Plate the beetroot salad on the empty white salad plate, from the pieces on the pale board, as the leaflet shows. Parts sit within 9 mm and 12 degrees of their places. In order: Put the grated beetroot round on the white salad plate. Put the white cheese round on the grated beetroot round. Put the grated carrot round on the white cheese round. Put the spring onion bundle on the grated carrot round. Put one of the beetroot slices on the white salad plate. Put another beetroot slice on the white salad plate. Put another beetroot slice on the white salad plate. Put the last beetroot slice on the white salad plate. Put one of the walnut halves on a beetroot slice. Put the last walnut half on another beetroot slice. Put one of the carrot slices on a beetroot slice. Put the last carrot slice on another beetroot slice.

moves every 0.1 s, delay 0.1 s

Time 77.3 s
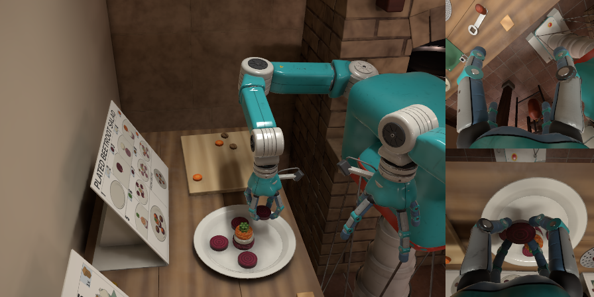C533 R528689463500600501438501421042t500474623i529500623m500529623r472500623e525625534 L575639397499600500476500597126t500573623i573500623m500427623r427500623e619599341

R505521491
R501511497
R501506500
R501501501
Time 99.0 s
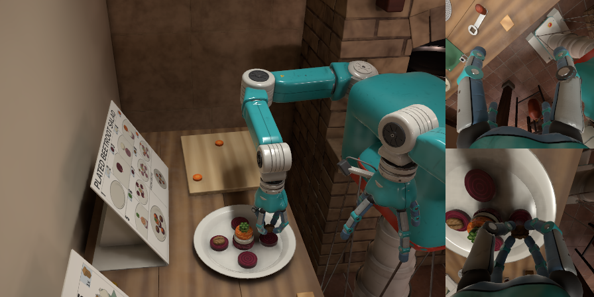C533 R531694457500600500578500438025t500482623i520500623m500520623r480500623e526631529 L575640398499600500477500597126t500573623i573500623m500427623r427500623e619600341

hold
R500506501500504500500
R501513501500507500500e500505500
R501514501
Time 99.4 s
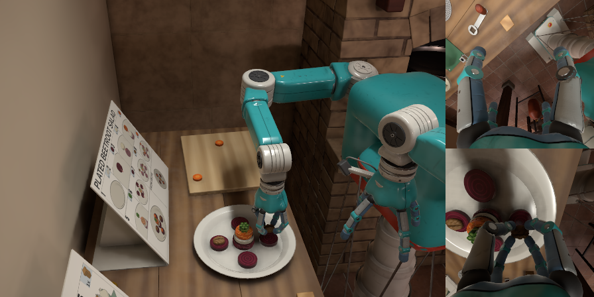C533 R530695457500600500577500436025t500482623i520500623m500520623r480500623e526631529 L575639398499600500476500597126t500573623i573500623m500427623r427500623e619600341

R501511500
R501508500
R501504500
R501501500
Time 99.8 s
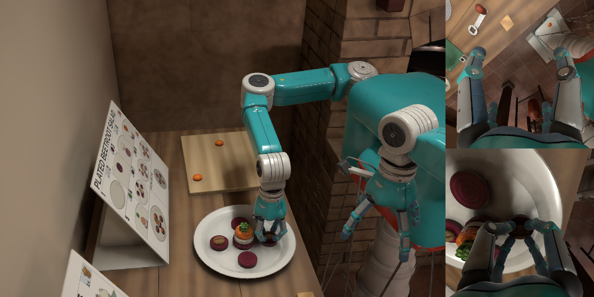C533 R531701457500600500574500433025t500482623i520500623m500520623r480500623e526634528 L575640397499600500476500597126t500573623i573500623m500427623r427500623e619600341

hold
hold
Rt500503499i496501499m500496499r503501499
Rt500501500i499500500m500499500r501500500
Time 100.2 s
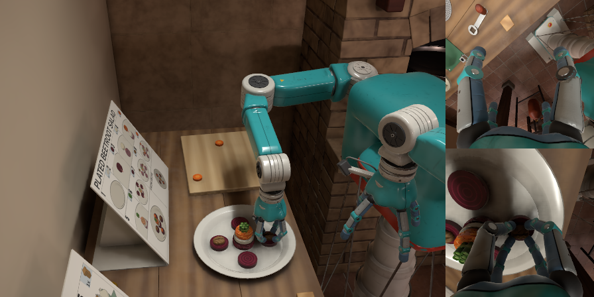C533 R531702457500600500574500433025t500482623i520500623m500520623r480500623e526634528 L575640397499600500476500597126t500573623i573500623m500427623r427500623e619600341

Rt500499500i501500500m500501500r499500500
R500498501t500498500i502500500m500502500r498500500
R500496501t500496500i503500500m500503500r497500500
R501493500t500495500i504500500m500504500r496500500
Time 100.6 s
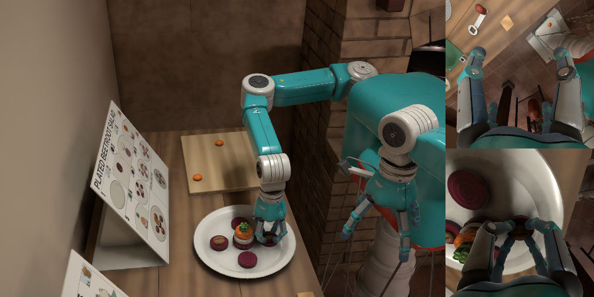C533 R530702457500600500574500433028t500481623i521500624m500522624r478500623e526634528 L575640397499600500476500597126t500573623i573500623m500427623r427500623e619600341

R501488500t500491500i508500500m500507500r492500500
R500482500r494500500
R499473502
R496468506500501500500
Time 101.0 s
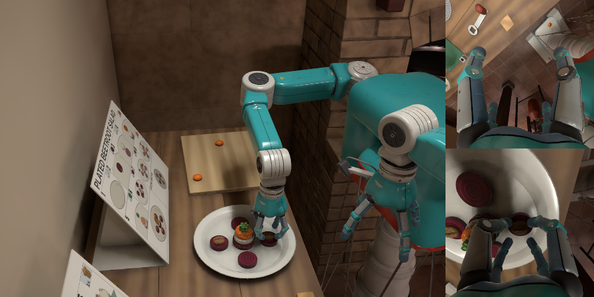C533 R531697457500600500574500433042t500472624i527500624m500528624r472500623e526632529 L575640397499600500476500597126t500573623i573500623m500427623r427500623e619600341

R490473515500505500500
R483483525500509500500
R479492530500514500500e498492529
R478498531501517500500 Le500500500
